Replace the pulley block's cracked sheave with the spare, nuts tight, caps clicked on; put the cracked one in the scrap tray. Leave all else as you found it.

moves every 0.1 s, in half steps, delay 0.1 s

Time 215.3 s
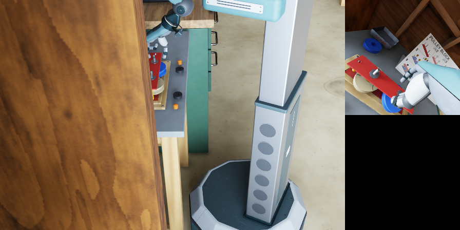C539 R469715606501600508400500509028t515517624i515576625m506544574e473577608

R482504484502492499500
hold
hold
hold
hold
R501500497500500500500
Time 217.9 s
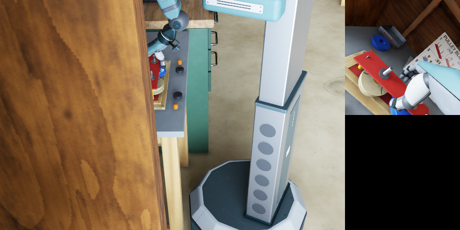C539 R467727604501600508400500505055t515513625i524583625m507583625e470590606

hold
Rt500504500i500495500m500495500
Rt500504500
Rt500504500i500495500m500495500
Rt500499500i500495500m500495500
Ri500495500m500495500
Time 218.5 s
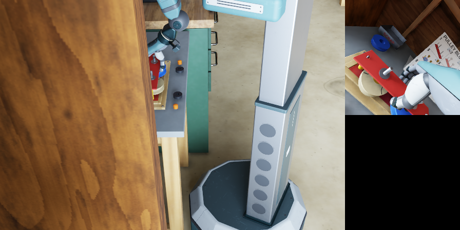C539 R467727604501600508400500505048t515514625i524577626m506577625e470590606

Rt500503500i500499500m500499500
Rt501512499i500497500m500497499
Rt501519497i499494499m500494498
Rt501519496i499492498m500492497
Rt501520496i499489498m499489497
hold
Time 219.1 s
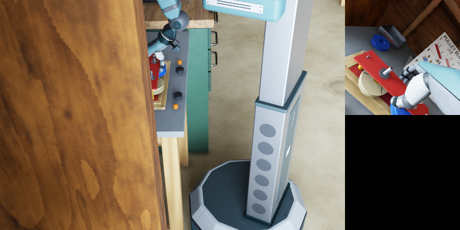C539 R467727604501600508400500505045t515516624i524576625m506576625e470590606

hold
Rm500490498
hold
R500496500
R500490500
R500484500
R500478500
R503474501
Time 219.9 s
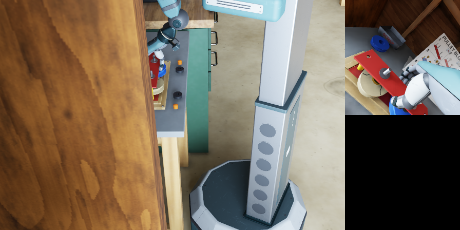C539 R467725604501600508400500505045t515516624i524576625m506576626e470588606

R502464499
R500460500
R500462500
R504466500
R513470499
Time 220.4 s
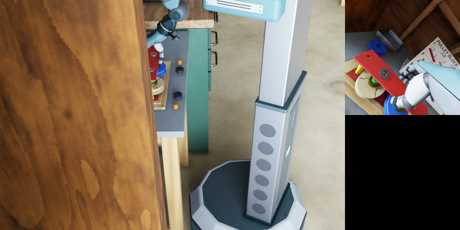C539 R467716604501600508400500505045t515516624i524576625m506576626e472579606

R526478500500502500500
R541490500
R558498497500502500500
R573502497500504500500
R575514496
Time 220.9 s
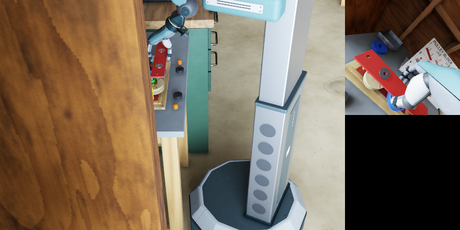C539 R479714603501600508400500507045t515516624i524576625m507576626e472581607

R566536497500504500500
R551556497
R532570499500502500500
R520572500
R511568500
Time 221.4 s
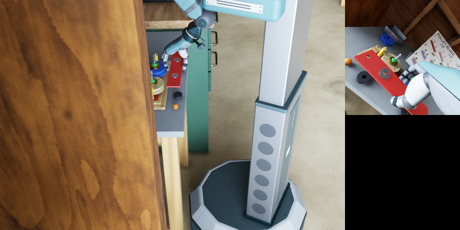C539 R491729603501600508400500510045t515516624i524576625m506576626e470604609

R506554499
R504538500
R502524499
R500514500
R500506500
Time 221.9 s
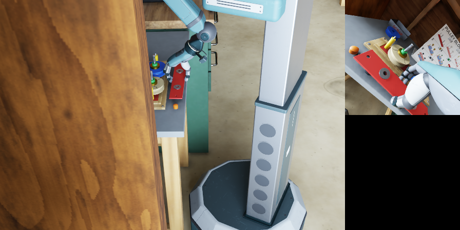C539 R492740602501600508400500509045t515516624i524576625m507576626e471614609

hold
R500498500
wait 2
R500500500t501510499i499495500m500495499
Rt500499500i500499500m500499500
Rt500498500i500502500m500502500
Rt500496500i500504500m500504500
Rt500494500i500508500m500509500
Rm500507500
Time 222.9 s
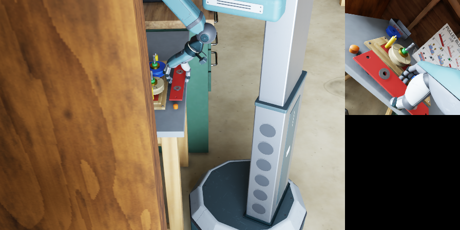C539 R492740602501600508400500509052t515512624i524579626m507579626e472614609

Rt500498500
hold
Rm500500499
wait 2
R500482500
R498462501
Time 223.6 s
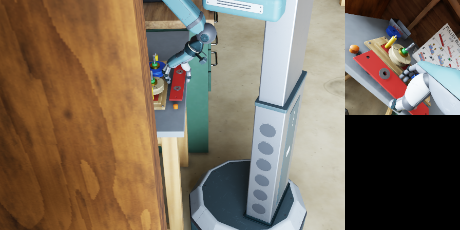C539 R492739602501600508400500509061t515509624i524585626m507585625e471613609

R492440497500498500500
R483424492500496500500
R474414485498494501500
R463414481496494500500
R444434472489502500500
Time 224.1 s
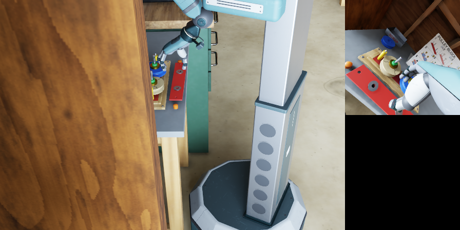C539 R486720600500600507400500506061t515509624i524585626m507585625e470591605

R426458465481508502500
R421484462479514502500
R428500466479516502500
R447506473484514503500
R464502483488510503500
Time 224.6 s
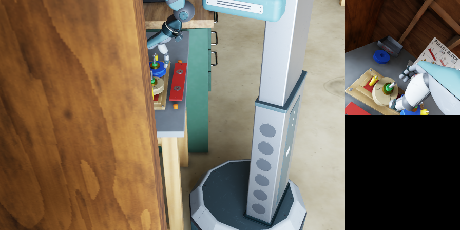C539 R469715591498600491401500517061t515509624i524585626m507585625e471579596

R481500491
hold
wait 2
Ri500501500m500499500
Rt500495501i498506501m499489497
Rt500487500i495514500m498468480
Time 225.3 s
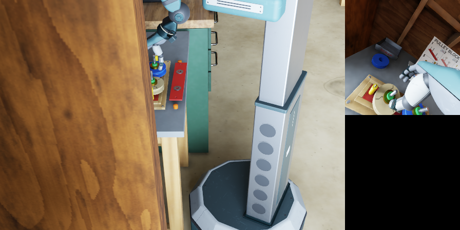C539 R466715589497599488402500519061t515508625i523587626m506581624e471579595

Rt500482499i494517498m499463461
Rt500485498i493513497m501475458
Rt500491498i496507498m501491473
hold
Rm500500496
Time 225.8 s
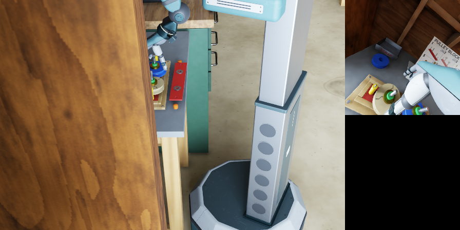C539 R466715590497599488402500519071t515488623i515606624m506544577e471579595

hold
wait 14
R500508500t500512502i499488502
R500516500t500517500i499483500
R500518500t500515498i500485497
R500518500t500510492i500488487
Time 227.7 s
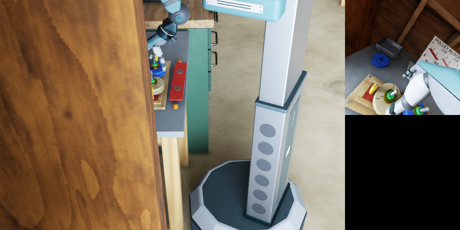C539 R466717589497599488402499519051t515502624i515591625m506544575e470582595

R500518500t501511485i501490484
R500518500t501510493i500498499m500500499
R502518499t500507497i501495499m500500497
R500518500t500501496i501499497m500499500
R501518502t500502497i501496496m500499500
